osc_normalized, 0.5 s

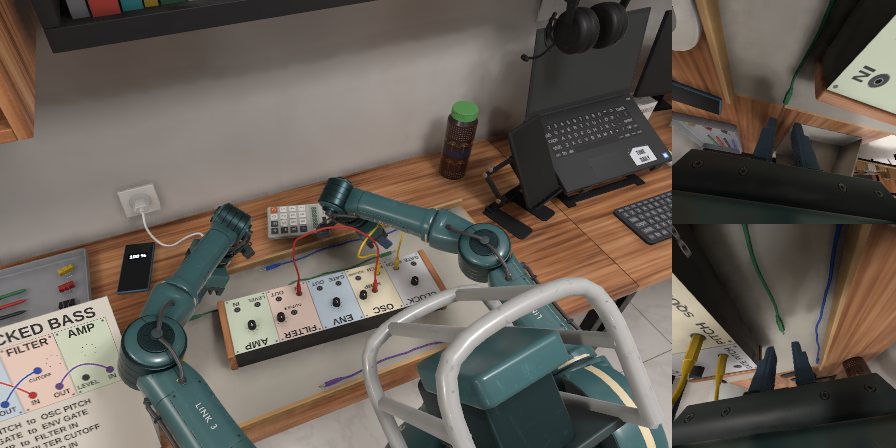R 598 -125 79, 4 -56 -83, 100 7 0, 22. L 565 319 81, -8 56 -82, -99 -12 1, 22. Base. Camera -104 229 919, 66 -23 -71, -32 -95 0

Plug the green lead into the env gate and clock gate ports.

[0.021, -0.015, -0.208, 0.000, 0.000, 0.000, 0.60, 0.006, -0.010, -0.225, 0.001, 0.000, -0.083, 0.60, 0.000, 0.000, 0.000]
